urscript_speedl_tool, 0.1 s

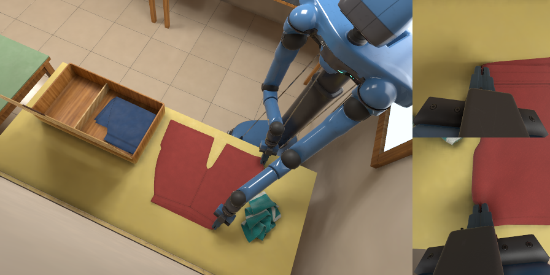R 449 1369 439, -12 84 -54, -97 2 25, 4. L 173 1380 94, -39 79 -48, -78 0 63, 3. Base. Camera 1403, 8 92 39, 100 -9 0

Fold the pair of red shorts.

speedl(in_tool([0.099, 0.035, -0.151, 0.13, 0.26, 0.24]), a=5) # right
rq_move(255) # right
speedl(in_tool([0.040, 0.009, -0.038, 0.03, 0.08, 0.02]), a=5) # left
rq_move(255) # left
set_base([0.000, 0.000, 0.00])
